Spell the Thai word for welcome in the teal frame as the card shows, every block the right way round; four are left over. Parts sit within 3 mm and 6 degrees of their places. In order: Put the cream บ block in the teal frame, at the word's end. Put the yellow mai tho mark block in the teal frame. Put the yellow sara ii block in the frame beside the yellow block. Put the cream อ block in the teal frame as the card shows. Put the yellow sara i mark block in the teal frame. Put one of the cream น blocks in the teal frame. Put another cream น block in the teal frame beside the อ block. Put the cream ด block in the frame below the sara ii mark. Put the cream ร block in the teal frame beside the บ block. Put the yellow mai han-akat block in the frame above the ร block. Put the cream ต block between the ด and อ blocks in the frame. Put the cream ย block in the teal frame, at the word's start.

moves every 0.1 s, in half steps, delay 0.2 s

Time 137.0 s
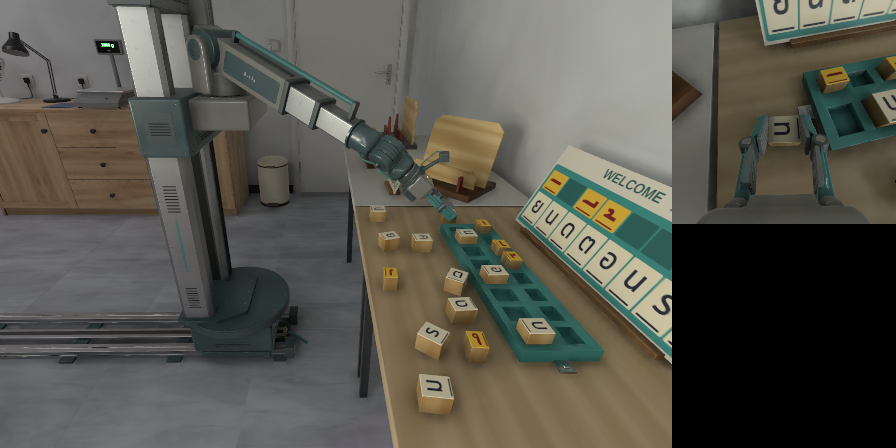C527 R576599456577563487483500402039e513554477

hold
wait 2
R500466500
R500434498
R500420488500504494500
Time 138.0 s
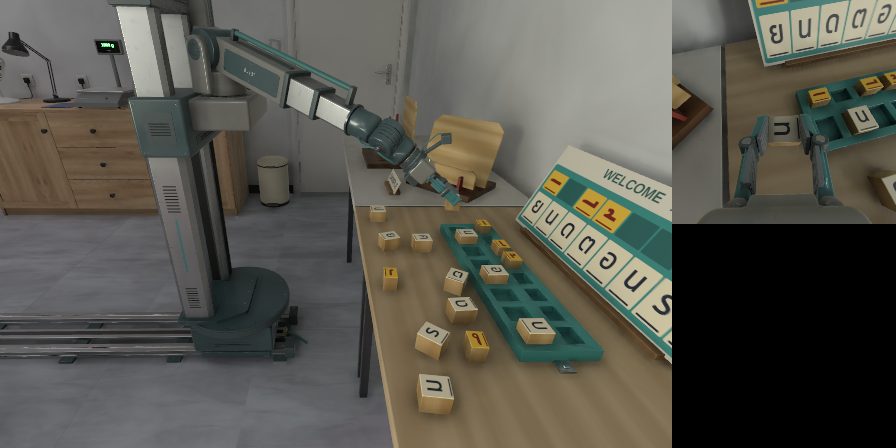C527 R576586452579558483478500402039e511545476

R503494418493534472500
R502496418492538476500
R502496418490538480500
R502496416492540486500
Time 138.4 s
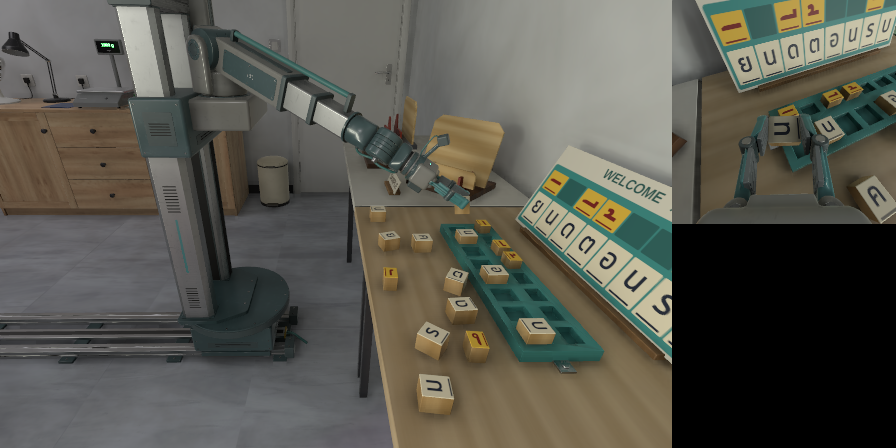C527 R577584438583543465460502408039e510551472

R502498416492542488500
R502498416494542488500
R502498418494542488500
R500498416496542490500
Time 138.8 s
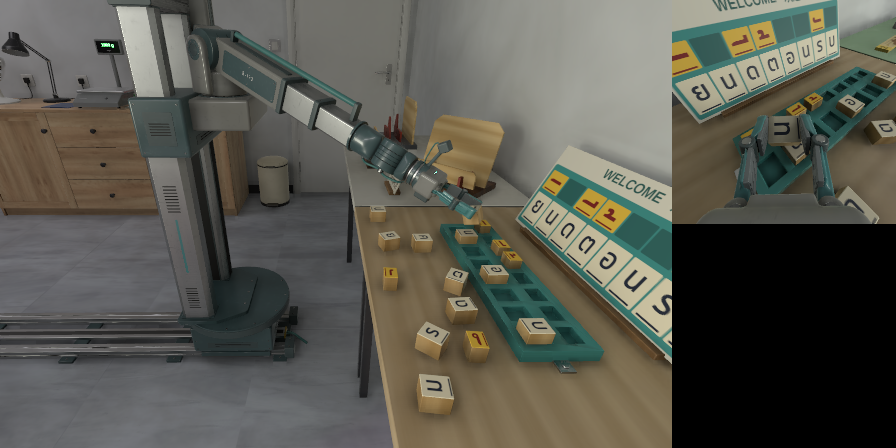C527 R577583425576535445441502419039e514554470

R500498418498544494500
R500500418500544498500
R499502420502544502500
R499502422506544504500
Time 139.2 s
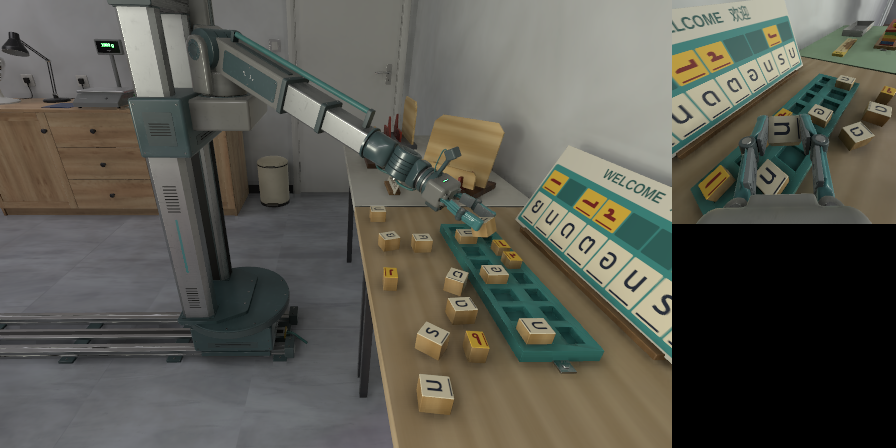C527 R577583410561530426422505438039e522557466

R499502424512542506500
R501502426516540508500
R499504428518538508500
R499504430522536508500
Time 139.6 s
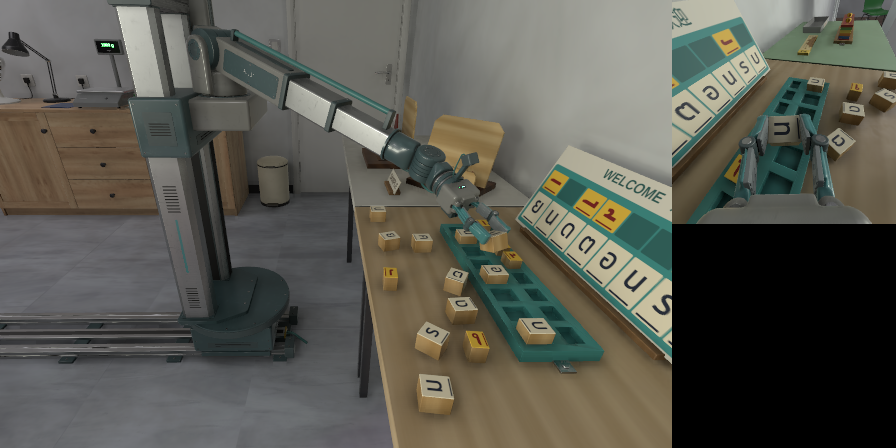C527 R577583395538535414408505461039e534556459

R499504430524534508500
R499504432528532511500
R501506436530530509500
R501514450528524507500
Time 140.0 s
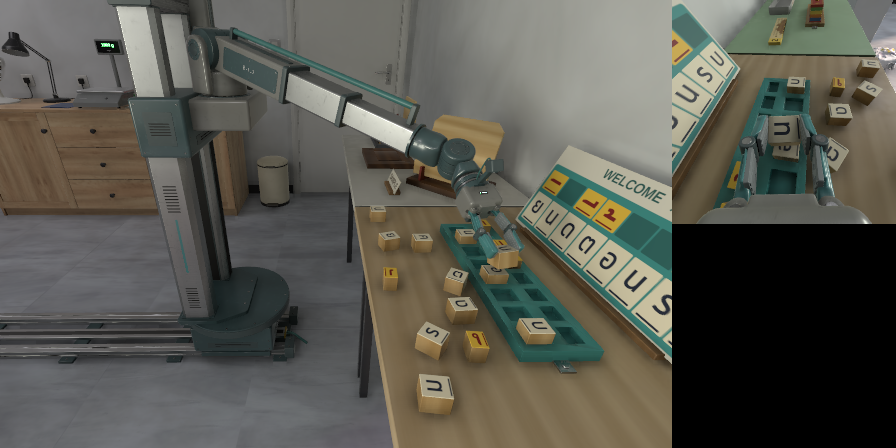C527 R577584383517548414402503483039e546551447

R501522462522516504500
R498532478512508504500
R498534490506504502500
R500530498
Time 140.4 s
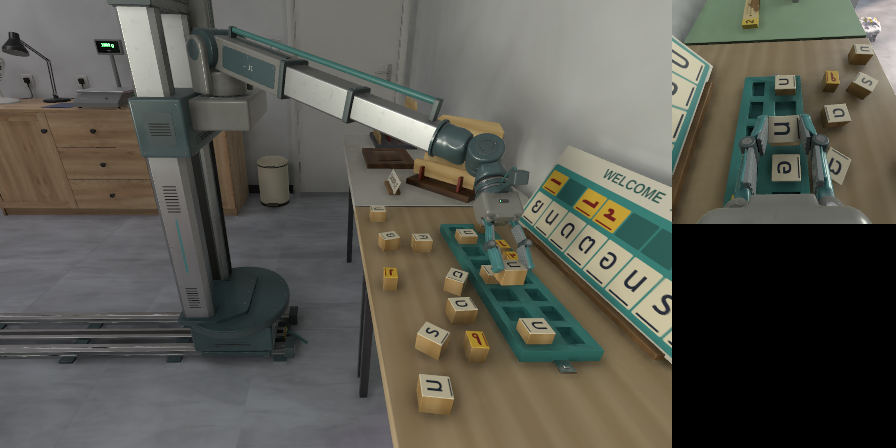C527 R577588373502563422400500497039e556547433

R500520500
R500510500
hold
hold
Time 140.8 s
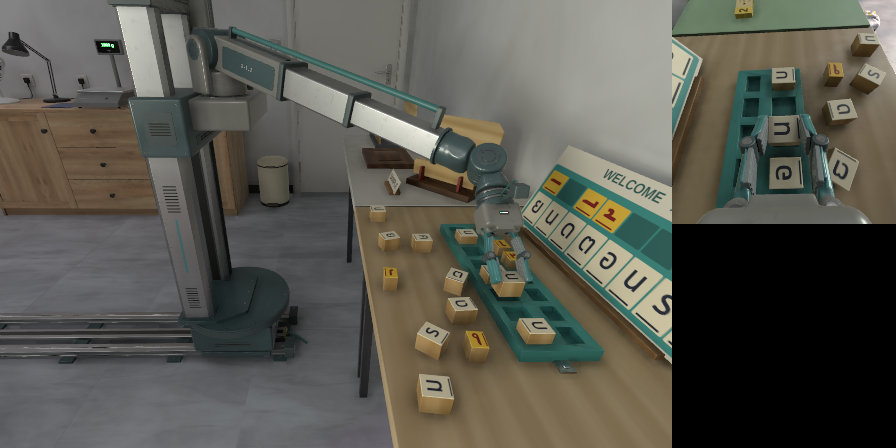C527 R577592373502563423400500498039e557550432

hold
R500508500
R500516500
R500524500
R500524500
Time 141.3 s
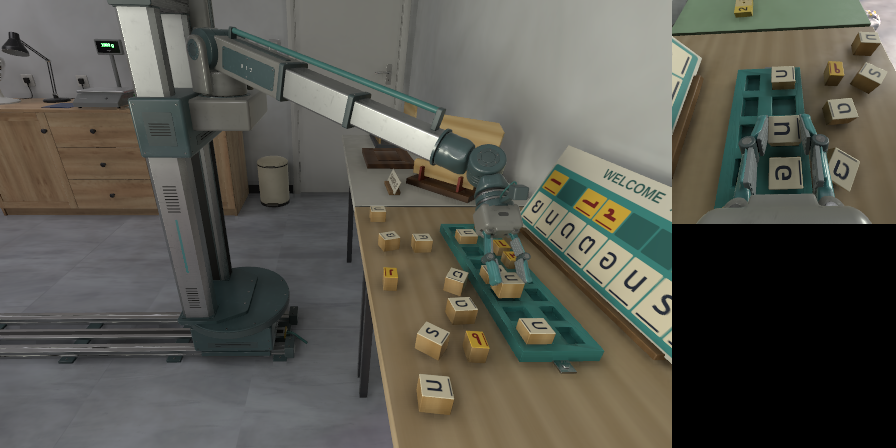C527 R576594373502563423400500498039e556552432

R500520500
hold
hold
hold
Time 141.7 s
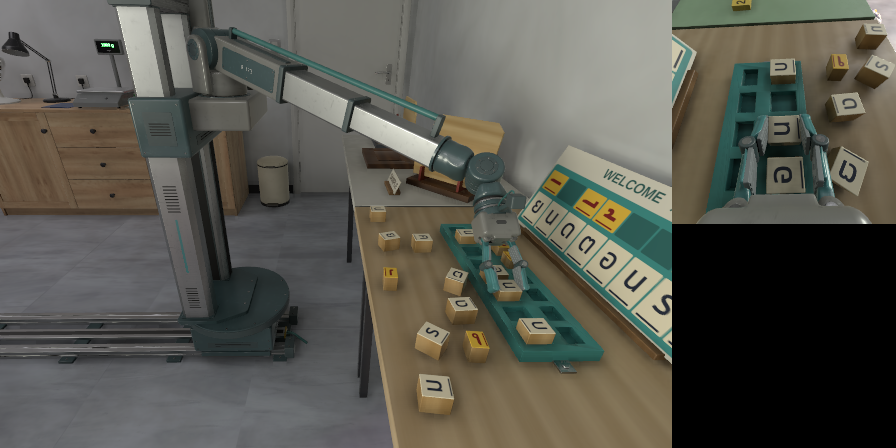C527 R577597373502563422400500498039e557555432

R500502500500500500510
R500502500500500500508
hold
hold
R500486500
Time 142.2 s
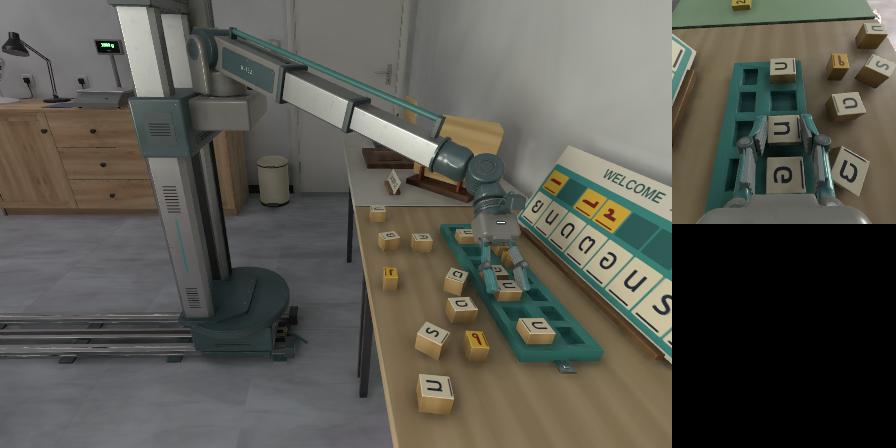C527 R577597373502563422400500498049e557555432

R500466500
R494452498502500500500
R482452494506498500500
R462464483512496500509
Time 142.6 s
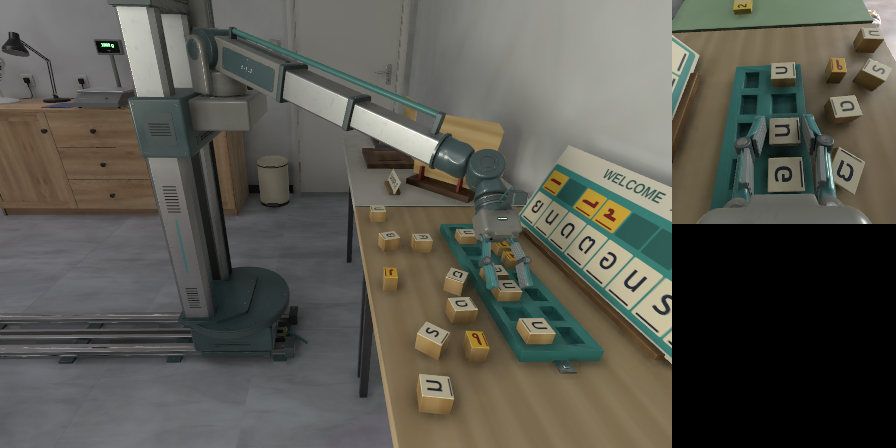C527 R576592373502563423400500498047e556551432

R438480475518496500500
R423494469524494500500
R415500464526494502500
R421506467524492502500
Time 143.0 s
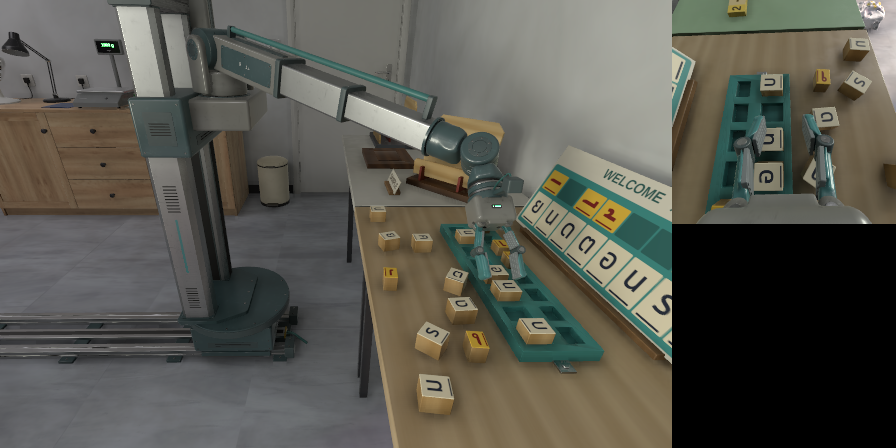C527 R567588369503571429400500496053e547543426

R436512475520494502500
R458514483514496500500
R478512492
hold
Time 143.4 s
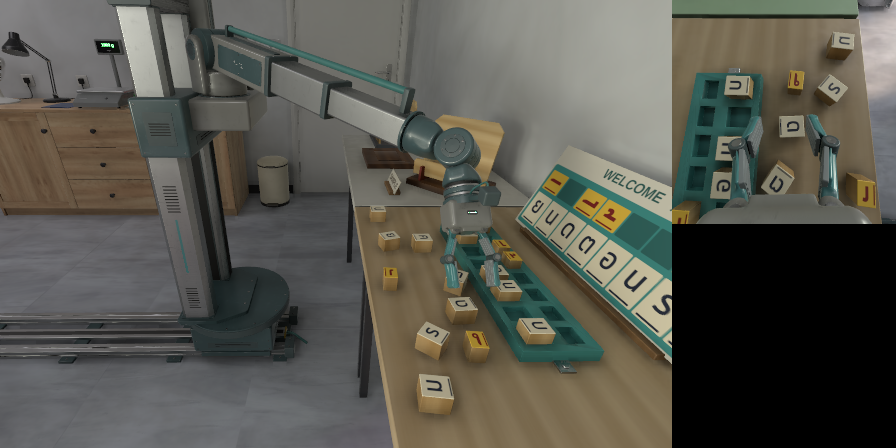C527 R555589364505579439400500491056e535540416

R498504500
hold
hold
hold
R500516500
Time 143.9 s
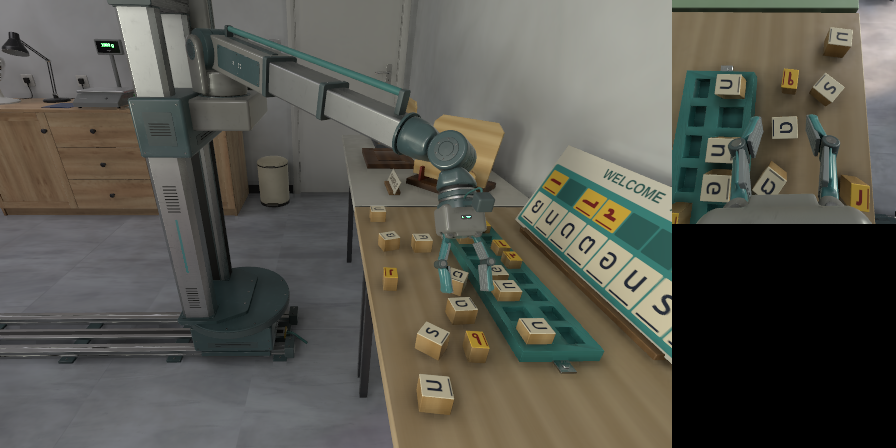C527 R554590364505580440400500491056e534540416

R502530500
R502540500
R502538500
R500528500
R500518500500500500460
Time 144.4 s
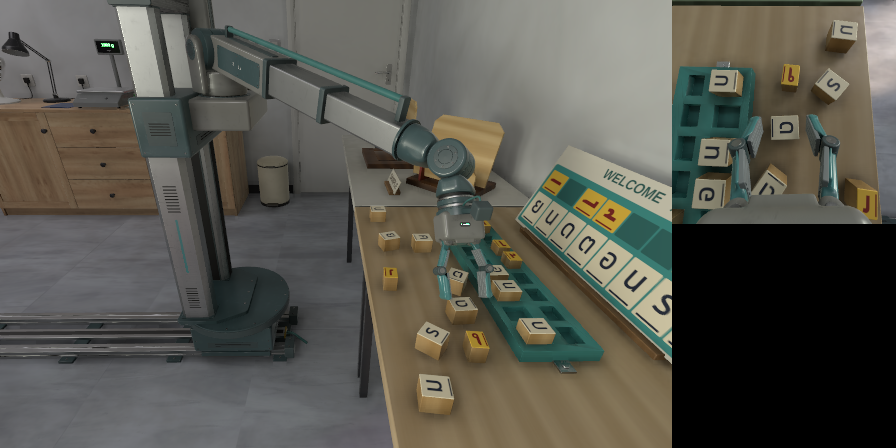C527 R554596364505580440400500491056e534546416

R500510500500500500460
R500506500500500500460
R500504500500500500460
R500502500500500500490
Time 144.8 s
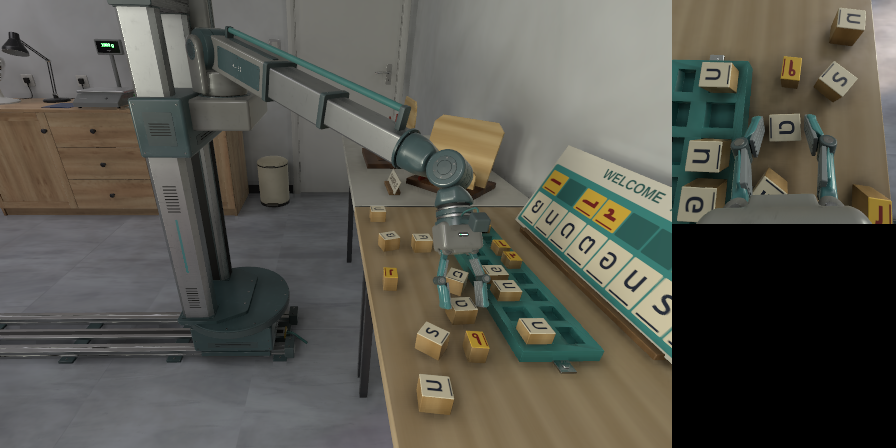C527 R554599364505580440400500491047e534548416

R500502500500500500490
R500502500500500500490
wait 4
R500468500
R500436500
R500420502496496500500
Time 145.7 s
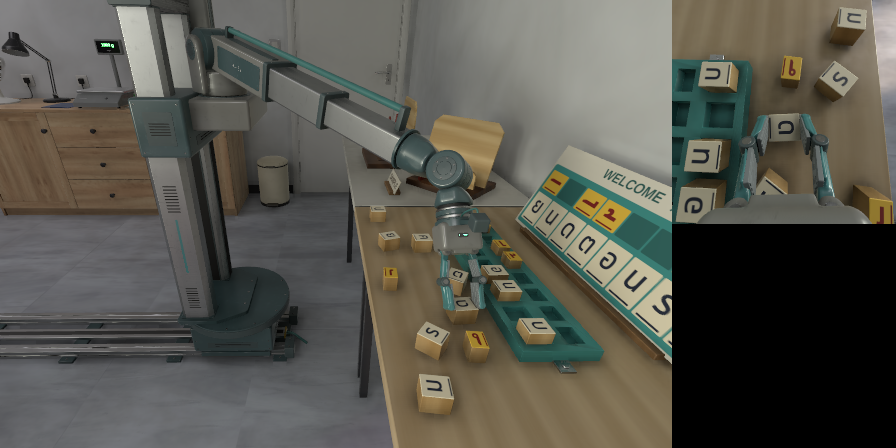C527 R554599364505580440400500491039e534548416

R502432506488492502500
R506456510478484502500
R512472514470478501500
R512484518466472501500
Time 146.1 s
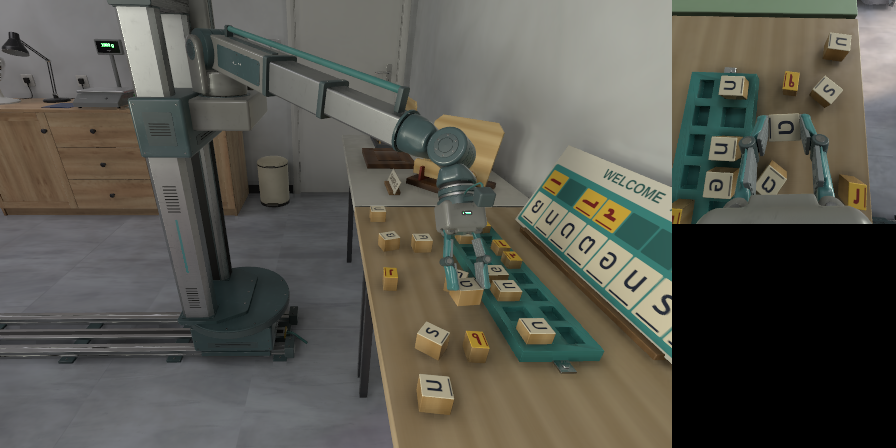C527 R554586364507577437401499488039e533538419

R514490518466470501500
R512492518466468501500
R514492518466466501500
R512492520468466503500
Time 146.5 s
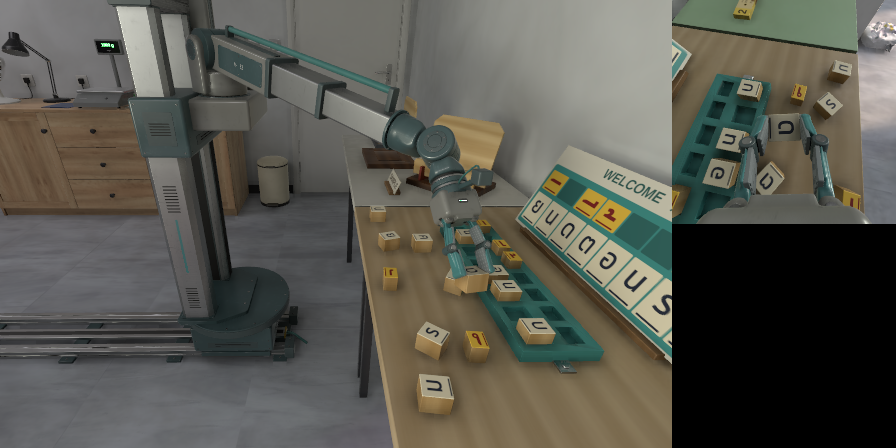C527 R556583367518563425404494472039e528543428

R514494520470464503500
R514492520472464503500
R514494522472462503500
R514494522474462504500
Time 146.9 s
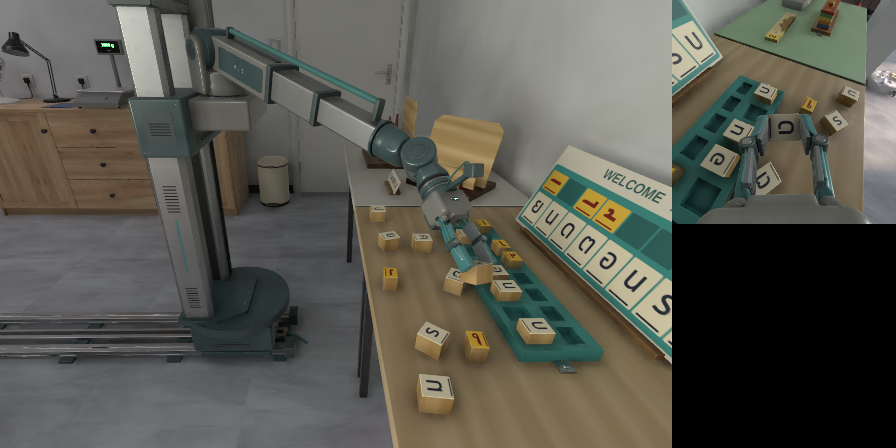C527 R559582371534548419412485454039e522549434

R514494522476462504500
R514496522478460506500
R514496522478460506500
R512494522478460506500
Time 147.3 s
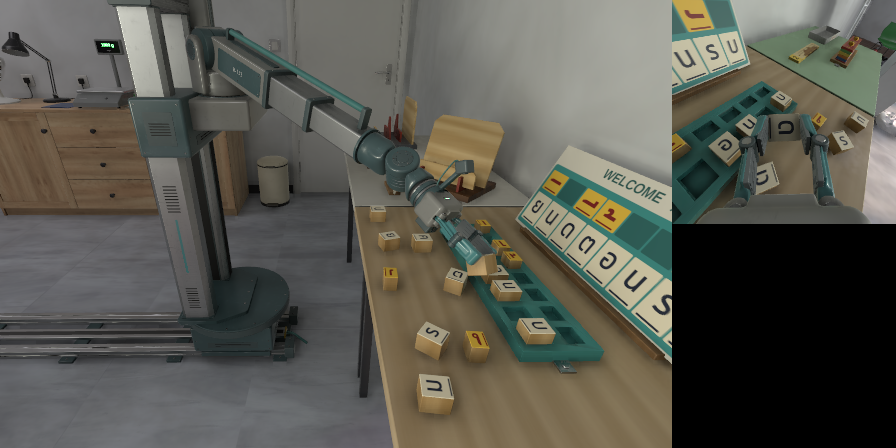C527 R561581375552536423426474438039e514553436

R512496522478460506500
R514496524478460506500
R514498524478460506500
R514498524480458506500
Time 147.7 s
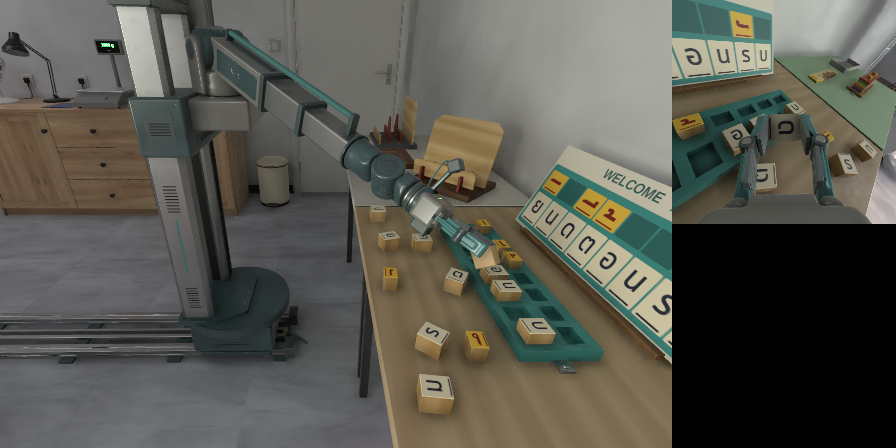C527 R564580379569528433444462426039e508556434

R514498524482458506500
R514498524484458508500
R512500524486458510500
R512500526488456510500
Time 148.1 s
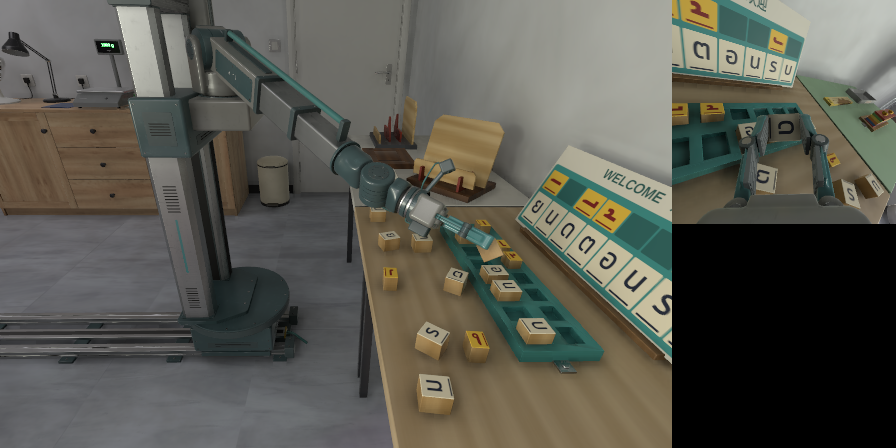C527 R566579383582524448463452421039e505558431

R512502524488456512500
R512502524490456514500
R512502524490458514500
R512502524492458516500
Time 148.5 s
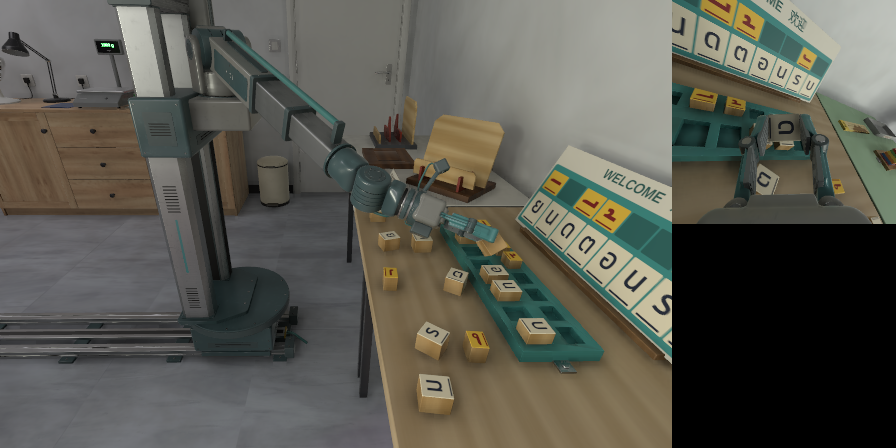C527 R568579388592527472492442419039e502556422

R510502522492458516500
R510504522494458518500
R510504522494458520500
R510504524496458520500
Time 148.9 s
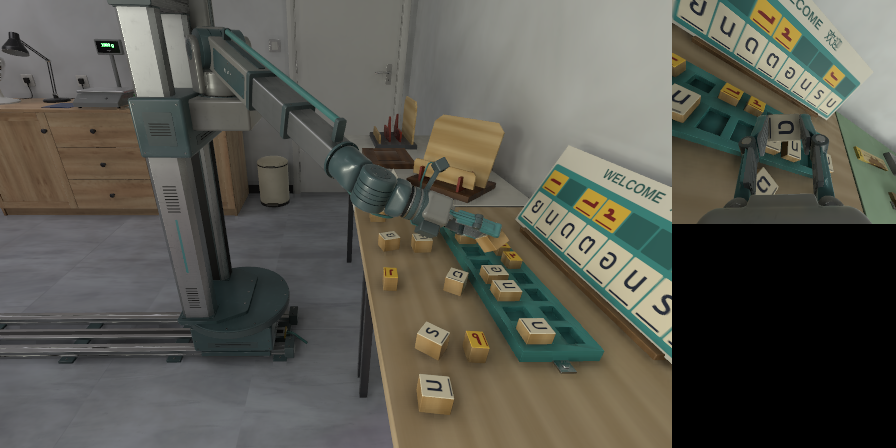C527 R570580392594534492515439423039e503554416

R510504522496458522500
R508506522496460522500
R508506520498460524500
R508504520498462526500
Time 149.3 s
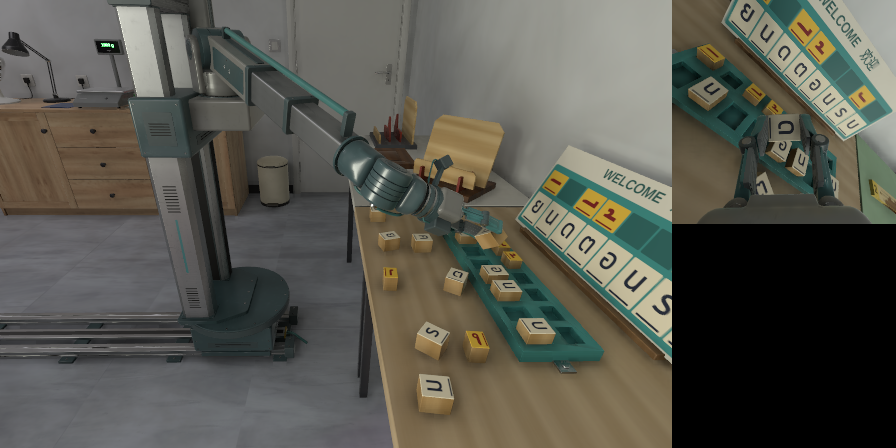C527 R572581396587547517545440434039e510548406

R508504520498462526500
R508506520497462528500
R506506520499462528500
R506506520499464530500
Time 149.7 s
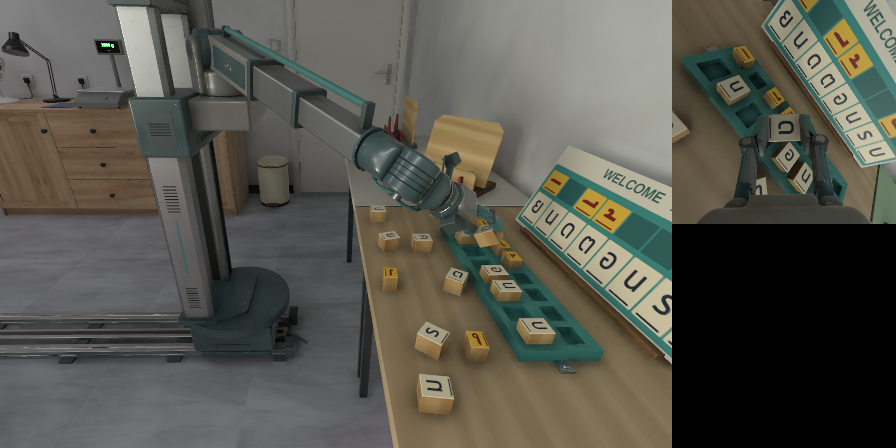C527 R573582400572560535568448449039e519542399

R506506520499466530500
R506504518501466530500
R506504518501466532500
R506506518501466532500
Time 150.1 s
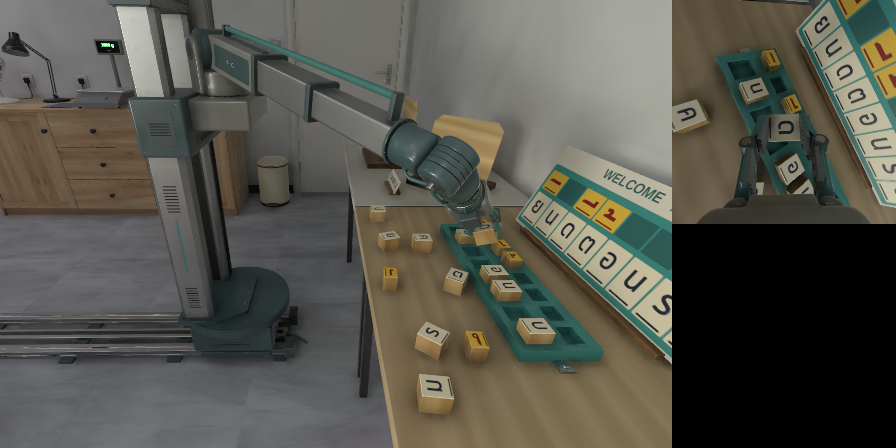C527 R574583404550571549586462466039e532538395

R506506518501468534500
R506504516501468534500
R506506516503470534500
R504514514503476530500
